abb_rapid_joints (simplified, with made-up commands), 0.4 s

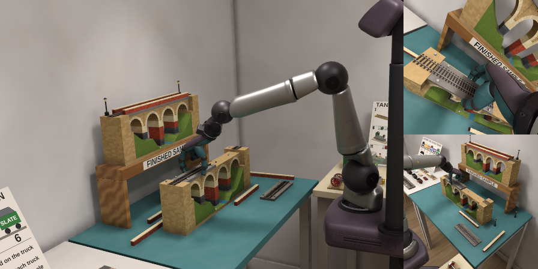R joints -52 20 -37 90 -3 38 26, 578 184 171, 1 1 -100, 100 -5 1, 56, tips 15 10 124, 24 80 125, 6 81 125, -10 42 56, -22 41 51. Torso joints 530. Camera -161 1477 643, 46 -86 -23, -88 -46 -6
MoveAbsJ [-51.8,19.8,-36.7,90.4,-3.1,38.2,25.6], v10, fine, tool0;
g_MoveTo 55.6;
Set_thumb [14.8,9.9,124.5];
Set_index [23.6,80.5,125.4];
Set_middle [6.0,80.5,125.5];
Set_ring [-10.3,42.1,56.2];
Set_little [-21.8,41.3,50.7];
Set_torso [530.1];

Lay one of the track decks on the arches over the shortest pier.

MoveAbsJ [-51.9,19.1,-36.7,88.8,-3.4,40.4,25.3], v30, fine, tool0;
g_MoveTo 65.8;
Set_thumb [14.8,8.5,124.4];
Set_index [23.6,83.3,125.5];
Set_middle [6.1,83.3,125.5];
Set_ring [-10.3,40.4,64.0];
Set_little [-21.2,39.1,57.5];
